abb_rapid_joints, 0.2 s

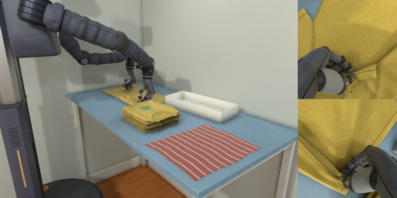R joints 68 -4 -105 39 -92 69 -148, 523 12 29, -65 -16 -74, 72 18 -67, 0, tips 16 45 122, 19 58 126, 4 55 125, -12 50 122, -28 52 109. L joints 34 21 -13 60 24 -97 -6, 513 335 30, -67 7 -74, -74 8 67, 0, tips 17 -46 122, 24 -58 126, 4 -54 124, -12 -51 122, -28 -53 109. Torso joints 803. Base. Camera 154 -1197 442, 32 90 -30, 94 -34 -2
T_ROB_R: MoveAbsJ [68.1,-4.0,-104.7,39.5,-91.7,69.3,-148.0], vmax, fine, tool0;
T_ROB_R: g_MoveTo 0.0;
T_ROB_R: Set_thumb [15.9,44.7,122.4];
T_ROB_R: Set_index [19.3,57.5,125.8];
T_ROB_R: Set_middle [4.0,54.5,124.7];
T_ROB_R: Set_ring [-12.2,50.1,121.7];
T_ROB_R: Set_little [-27.8,52.1,109.4];
T_ROB_L: MoveAbsJ [33.5,20.7,-12.9,60.4,23.5,-96.7,-5.7], vmax, fine, tool0;
T_ROB_L: g_MoveTo 0.0;
T_ROB_L: Set_thumb [17.4,-46.3,121.5];
T_ROB_L: Set_index [23.7,-58.4,125.9];
T_ROB_L: Set_middle [4.1,-54.3,124.2];
T_ROB_L: Set_ring [-12.2,-51.2,121.6];
T_ROB_L: Set_little [-27.7,-53.1,109.4];
Set_torso [802.9];
Set_base [0.0,0.0,0.0];

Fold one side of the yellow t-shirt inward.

T_ROB_R: MoveAbsJ [67.3,-4.5,-102.3,38.0,-93.9,70.2,-149.0], vmax, fine, tool0;
T_ROB_R: Set_thumb [19.3,68.5,110.2];
T_ROB_R: Set_index [19.5,39.5,118.4];
T_ROB_R: Set_middle [4.3,47.5,121.5];
T_ROB_R: Set_ring [-12.2,50.9,121.8];
T_ROB_R: Set_little [-27.7,52.0,109.4];
T_ROB_L: MoveAbsJ [34.2,20.6,-13.0,59.3,23.4,-96.3,-5.9], vmax, fine, tool0;
T_ROB_L: g_MoveTo 0.1;
T_ROB_L: Set_thumb [18.4,-67.3,111.5];
T_ROB_L: Set_index [19.7,-40.4,118.9];
T_ROB_L: Set_middle [4.5,-48.9,121.6];
T_ROB_L: Set_ring [-12.2,-51.1,121.6];
T_ROB_L: Set_little [-27.6,-53.0,109.4];
